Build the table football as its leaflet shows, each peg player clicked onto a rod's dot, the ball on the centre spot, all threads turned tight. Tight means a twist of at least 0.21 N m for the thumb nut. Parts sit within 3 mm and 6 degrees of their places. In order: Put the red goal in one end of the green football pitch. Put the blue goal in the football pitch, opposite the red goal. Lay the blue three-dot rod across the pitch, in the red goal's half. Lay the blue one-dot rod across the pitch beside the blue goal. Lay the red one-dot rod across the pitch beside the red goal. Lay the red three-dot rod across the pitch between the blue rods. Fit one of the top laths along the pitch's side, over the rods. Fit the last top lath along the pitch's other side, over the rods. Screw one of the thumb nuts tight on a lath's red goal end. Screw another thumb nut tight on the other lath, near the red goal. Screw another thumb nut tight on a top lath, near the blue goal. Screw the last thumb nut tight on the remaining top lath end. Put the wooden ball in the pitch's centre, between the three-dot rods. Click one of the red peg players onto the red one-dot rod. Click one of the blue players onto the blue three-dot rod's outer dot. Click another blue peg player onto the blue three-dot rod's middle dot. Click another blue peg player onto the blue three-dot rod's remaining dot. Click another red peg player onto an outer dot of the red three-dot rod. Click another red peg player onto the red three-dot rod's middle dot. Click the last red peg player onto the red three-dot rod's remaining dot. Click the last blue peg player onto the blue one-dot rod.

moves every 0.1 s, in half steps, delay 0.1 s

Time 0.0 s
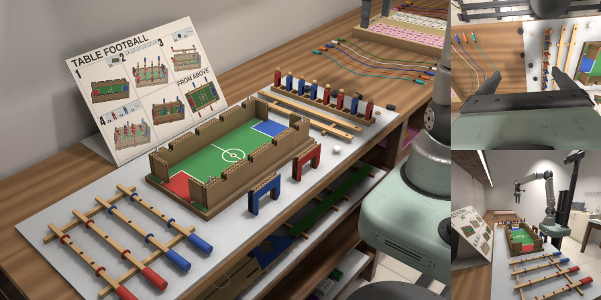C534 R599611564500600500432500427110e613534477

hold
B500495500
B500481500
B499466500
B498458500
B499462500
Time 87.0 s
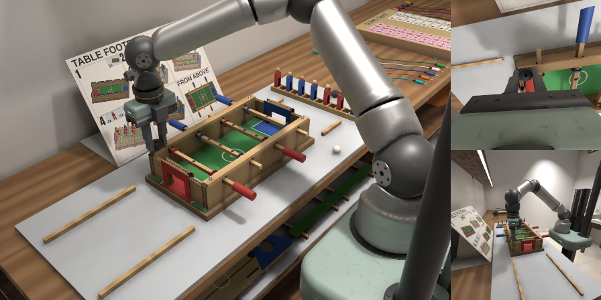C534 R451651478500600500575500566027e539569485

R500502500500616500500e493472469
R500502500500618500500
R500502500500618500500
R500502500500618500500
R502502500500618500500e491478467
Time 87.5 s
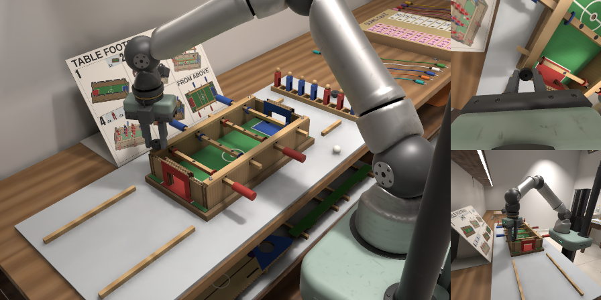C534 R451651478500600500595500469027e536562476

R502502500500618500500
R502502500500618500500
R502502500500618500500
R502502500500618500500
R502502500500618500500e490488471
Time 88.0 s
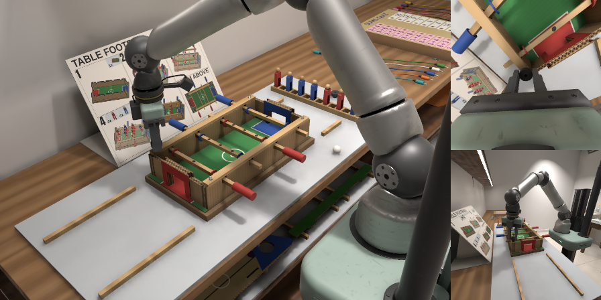C534 R451651478500600500513500401027e533556466

R502502500500618500500
R502502500500616500500
R502502500500618500500
R502502500500618500500
R502502498500618500500
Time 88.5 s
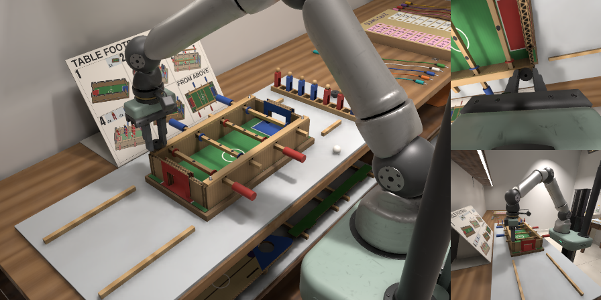C534 R451651478500600500416500445027e530553457

R502502498498618500500e489496477
R502502498498618500500
R502502500500618500500
R500502500500618500500
R500502500500612500500
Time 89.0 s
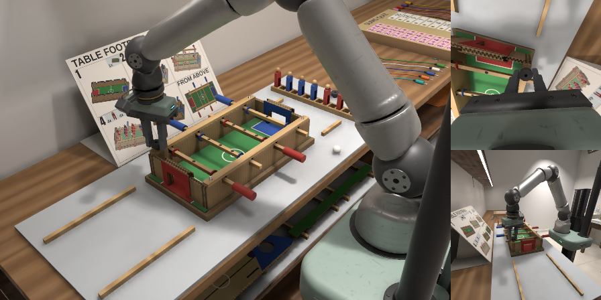C534 R451652478500600500414500552027e527551450

R500502500500584500500
R500502500500552500510
R500502500500524500507
hold
R500500500500500500500
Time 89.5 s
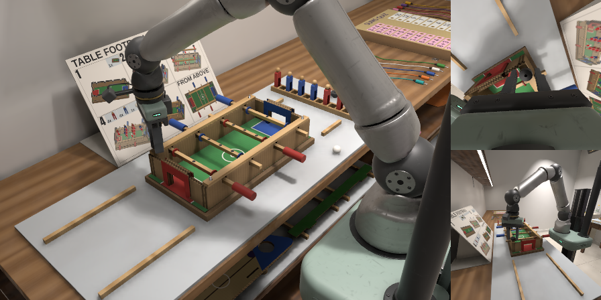C534 R452652478500600500465500594036e524551445

R500500498500492500500
R500500498500454500500
R500500500500412500500e512500527
R500500502500394500500
R500500502500390500500
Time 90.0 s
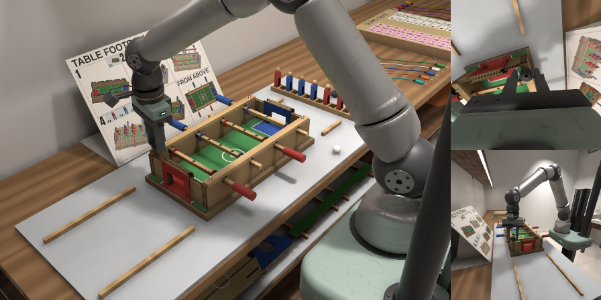C534 R451652478500600500436500577034e526551447

R500500500500390500500
R500500500500390500500
R500500500500390500500
R500500500500390500500e513508531
R500500500500392500500
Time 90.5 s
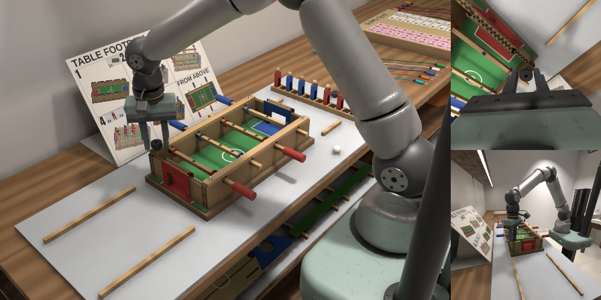C534 R452652478500600500401500483034e529552454

R500500500500392500500
R500500498500390500500
R500500500500390500500
R500500500500390500500e513514534
R500500500500390500500
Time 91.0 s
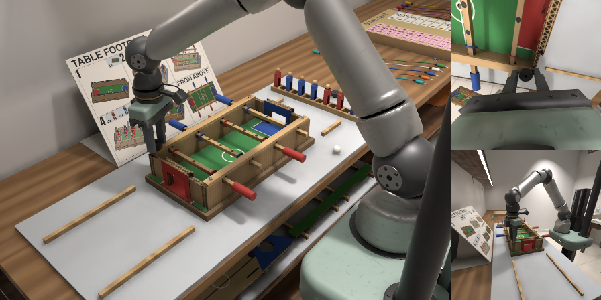C534 R451652478500600500465500406034e532554462

R500500502500392500500
R500500500500390500500
R500500500502390500500
R500502500500390500500e511520537
R500502500500390500500
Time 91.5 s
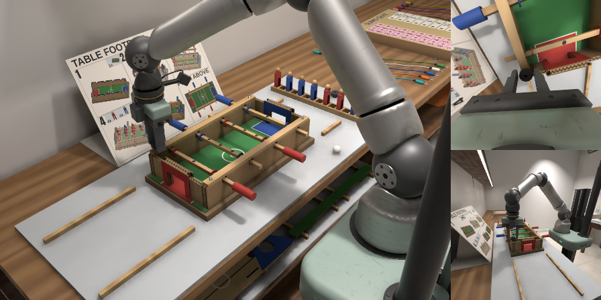C534 R452652478500600500564500423034e535558471

R500500502500392500500
R500500498500392500500
R500500500500390500500e509530535
R500500500500390500500
R500500500500396500500
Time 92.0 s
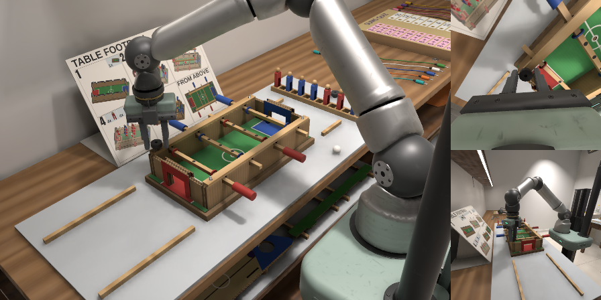C534 R452652478500600500599500516034e537565480

R500500500500428500500
R500502500500462500488
R500502500500484500500
hold
hold
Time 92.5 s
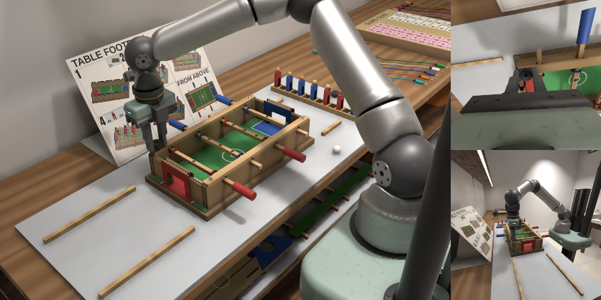C534 R451652478500600500574500568027e538569485

R500502500500502500494
hold
hold
R500502500500546500500e499490492
R500502500500592500500
R500502500500610500500
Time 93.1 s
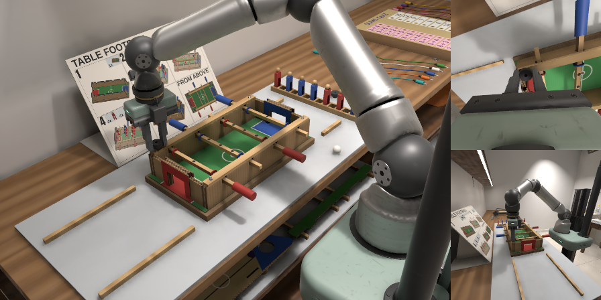C534 R451652478500600500588500548026e538568484

R500502500500610500500
R500502500500610500500e493476469
R500502500500610500500
R500502500500610500500
R502502500500610500500
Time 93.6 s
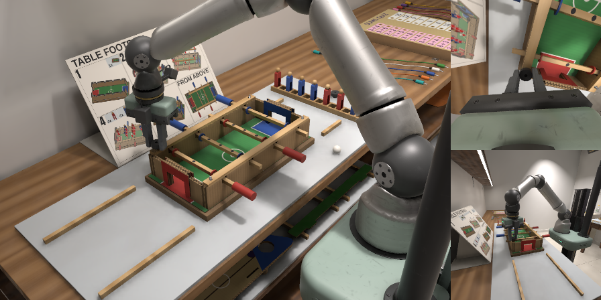C534 R451652478500600500586500448026e536561475

R502502500500610500500
R502502500500610498500e490486471
R502502500500610498500
R502502500500608498500
R502502500500608500500
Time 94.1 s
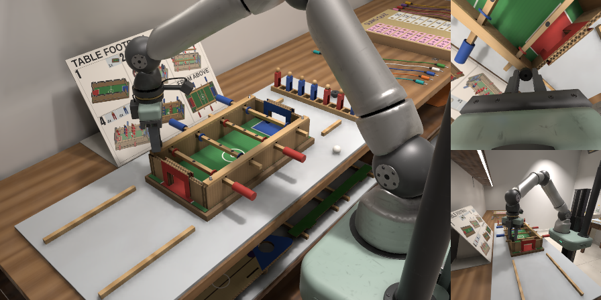C534 R451652478500600500498500400026e533556466

R502502500500610500500
R502502500498610498500
R502502500498610500500e489494477
R502502500500610500500
R502502498500610500500
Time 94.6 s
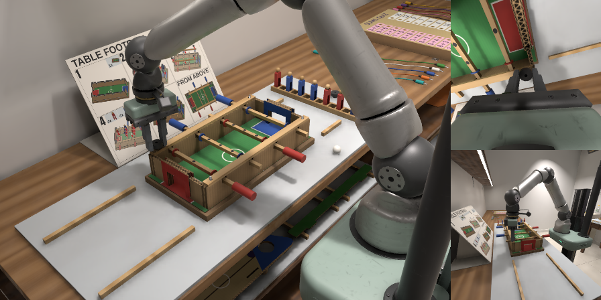C534 R451652478500600500413500451026e530553458

R502502498500610500500
R502502498500608500500
R500502498500608500500
R500502498500610500500e489498481
R500502500500610500500
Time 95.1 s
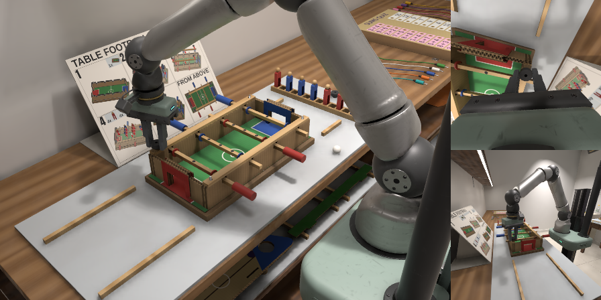C534 R451652478500600500414500551026e527551450

R500502500498604500500
R500502500500574500500
R500502500500538500510
R500502500500516500508
R500500500500496500500
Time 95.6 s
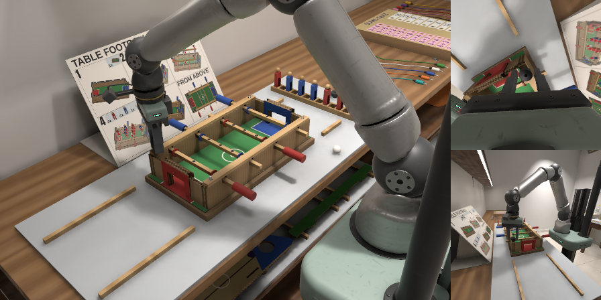C534 R452652478500600500465500594036e525551446

R500500498500454500500
R500500500500412500500
R500500500500394500500
R500500500500390500500
R500500500500390500500
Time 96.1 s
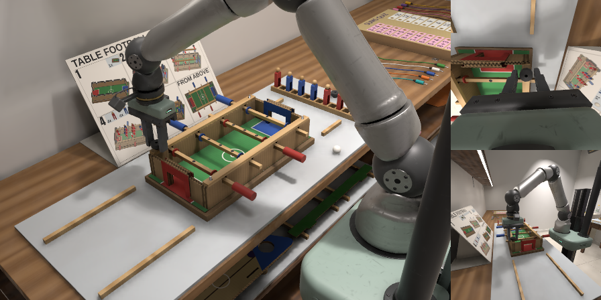C534 R452652478500600500416500554034e526551449

R500500500500390500500e513506532
R500500500500390500500
R500500502500390500500
R500500500500390500500
R500500500500390500500
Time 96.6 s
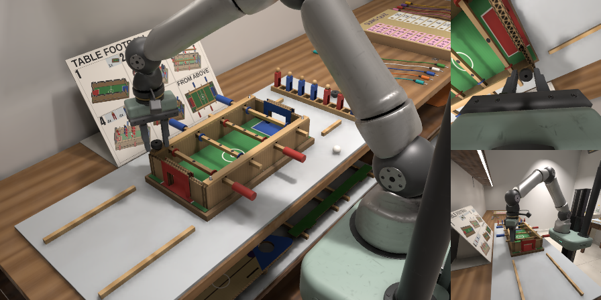C534 R452652478500600500411500454034e529553456

R500500500500390500500
R500500500500392500500e513512532
R500500500500392500500
R500500500500390500500
R500500500502390500500
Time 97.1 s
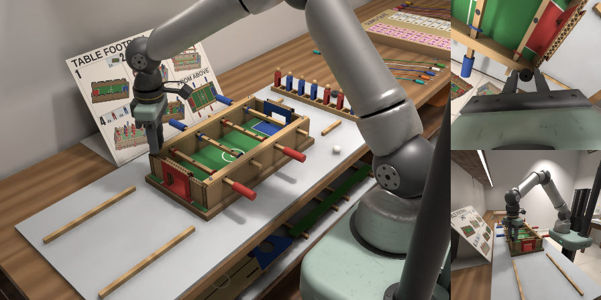C534 R452652478500600500495500400034e533555464

R500500500502390500500
R500500500500390500500e511520537
R500500500500390500500
R500502502500390500500
R500500498500390500500
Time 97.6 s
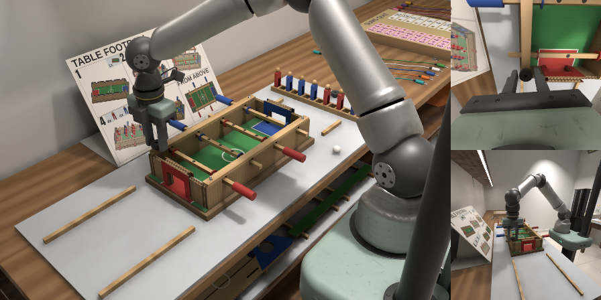C534 R452652478500600500584500446034e536560473

R500500500500392500500e509528537
R500500500500392500500
R500502500500390500500
R500500500500396500500
R500500500500428500500
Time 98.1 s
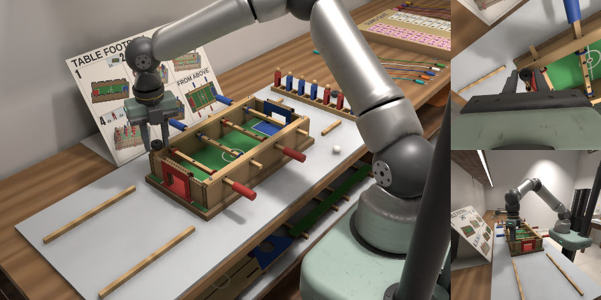C534 R452652478500600500589500545034e538567482

R500500500500462500488
R500502500500484500500
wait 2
R500502500500502500493
R500502500500500500504
R500502500500500500500
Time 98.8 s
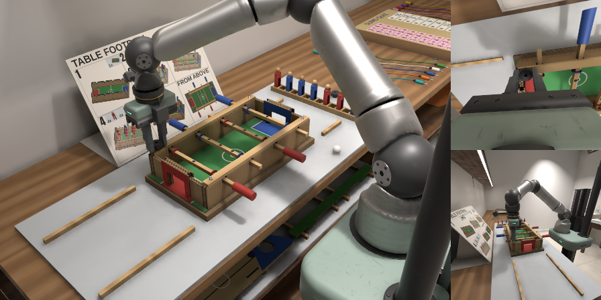C534 R451652478500600500574500568027e539569485

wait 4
R500502500500548500500e499492492
R500502500500594500500
R500502500500610500500
R500502500500610500500
R500502500500610500500
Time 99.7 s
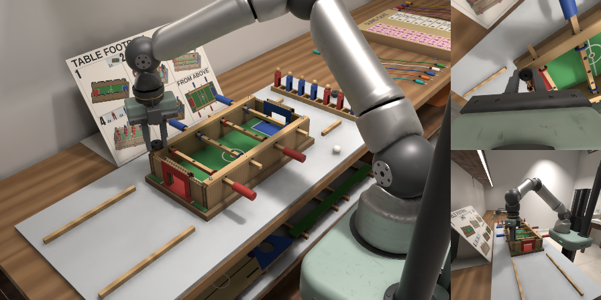C534 R451652478500600500598500519027e538565481

R500502502500610500500e492478471
R502502502500610500500
R502502500500610500500
R502502500500610498500
R502502500500608498500
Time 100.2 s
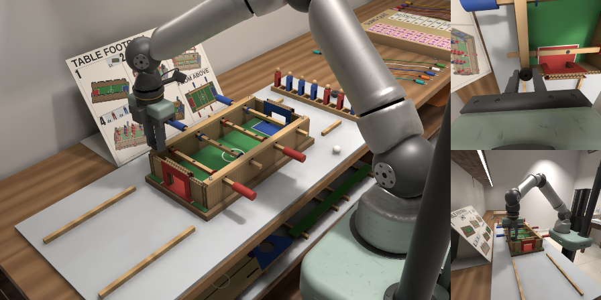C534 R451652478499600500565501424027e535559471

R502502500500610498500
R502502500500610500500e490488473
R502502500500610500500
R502502500500610500500
R502502500500610498500
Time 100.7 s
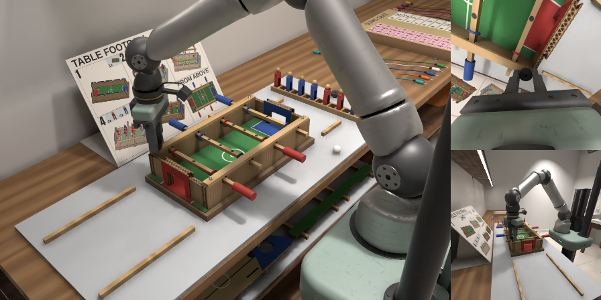C534 R451652478499600500467500405027e532555463

R502502500498610498500
R502502500500608500500
R502502500500608500500
R502502500500610500500e491496477
R502502500500610500500
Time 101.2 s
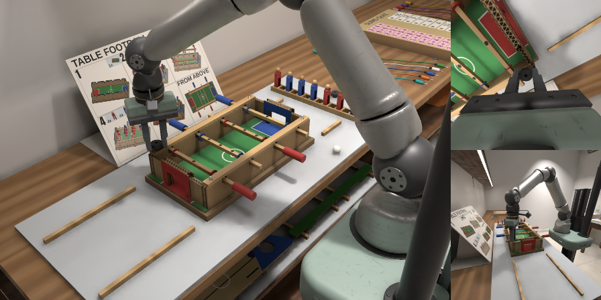C534 R451652478500600500402500480027e529552454

R500502500500610500500
R500502500500610500500
R500502500500610500500
R500502500500604500500
R500500500500572500500
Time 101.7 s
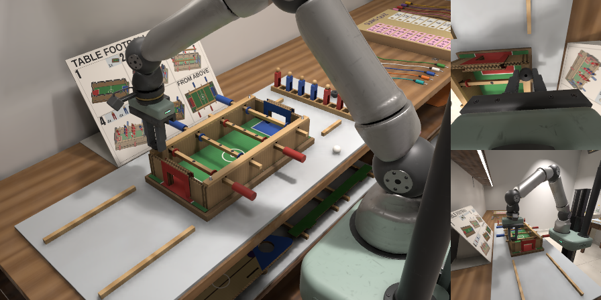C534 R451652478500600500434500575027e526551447

R500500500500538500510
R500500500500516500507
hold
hold
R500500500500492500500
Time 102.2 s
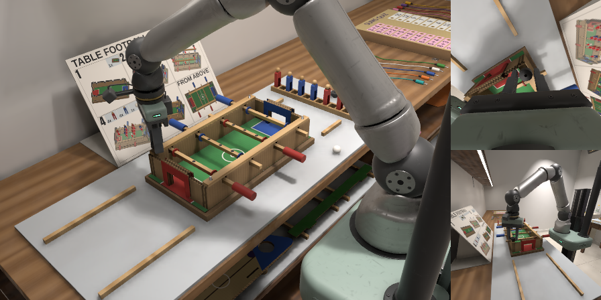C534 R452652478500600500466500594034e525551445

R500500500500454500500e507502517
R500500500500412498500
R500500500500392500500
R500502498500390500500
R500500500500392500500
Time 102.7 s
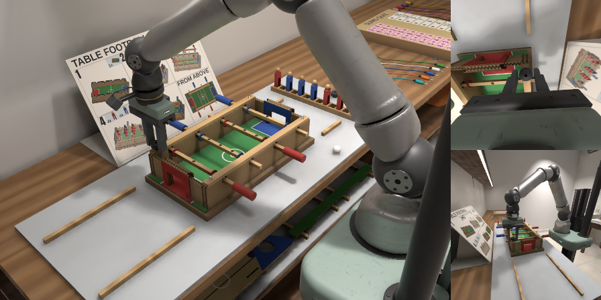C534 R451652478500600500421500562034e526551449

R500500500500390500500
R500500500500390500500e513506532
R500500500500390500500
R500500502500390500500
R500500500500390500500
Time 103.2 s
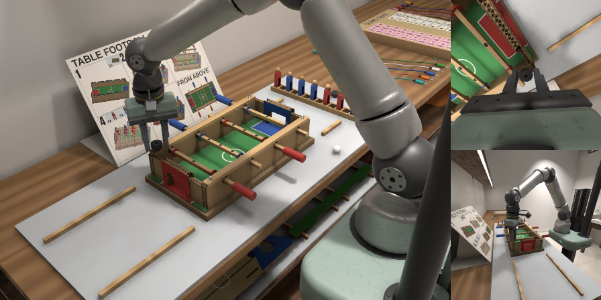C534 R451652478500600500407500463034e530553456

R500502500500390500500
R500500500500390500500
R500500500500392500500e511512535
R500500500500392500500
R500500500502390500500
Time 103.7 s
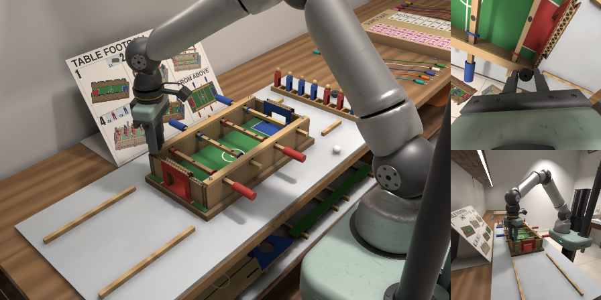C534 R451652478500600500485500401034e532555464

R500500500502390500500
R500500500500390500500e511522537
R500500500500390500500
R500500500500392500500
R500500500500392500500
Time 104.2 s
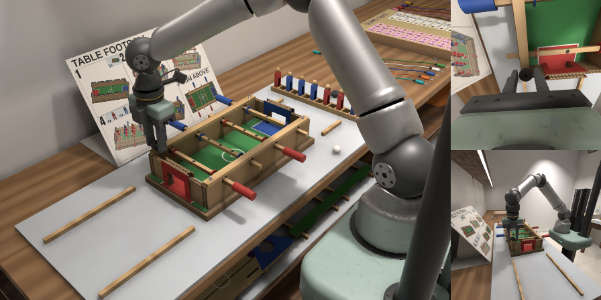C534 R451652478500600500578500438034e536560473

R500502500500390500500
R500502500500390500500e509530537
R500500500500390500500
R500500502500396500500
R500500500500428500500
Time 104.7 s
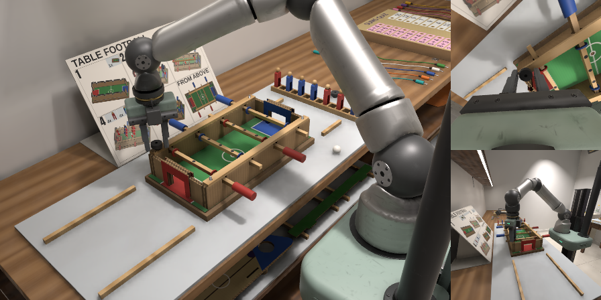C534 R451652478500600500593500536034e538567482

R500500498500462500488
R500500500500484500500
hold
hold
hold
R500500500500500500493
hold
R500500500500500500504
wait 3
R500502500500546500500
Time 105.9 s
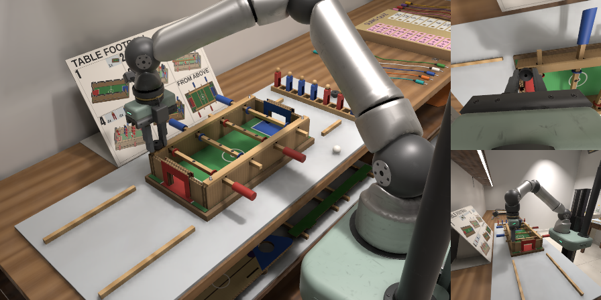C534 R451652478500600500574500568027e538570485

R500502500500594500500e495478477
R500502500500610500500
R500502500500608500500
R500502500500610500500
R500502500500610500500e491478469
